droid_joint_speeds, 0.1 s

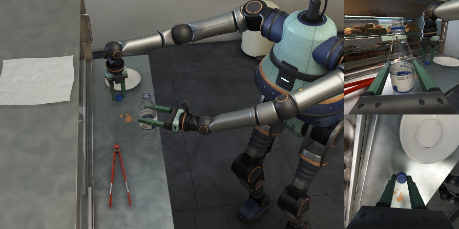R joints 69 41 -39 37 51 -97 -83, 544 -498 37, 0 0 -100, -94 35 0, 30. L joints 71 -20 -112 31 -103 -24 16, 588 -286 113, 49 -87 1, -87 -49 1, 62. Torso joints 386. Camera 1425 743 1352, -50 -53 -69, -72 70 -1

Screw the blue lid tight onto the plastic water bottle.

[0.30, -0.05, -0.09, 0.32, 0.06, -0.48, -0.79, 0.74, 0.00, 0.00, -0.01, -0.01, 0.00, 0.00, 0.01, 0.25, -0.001]
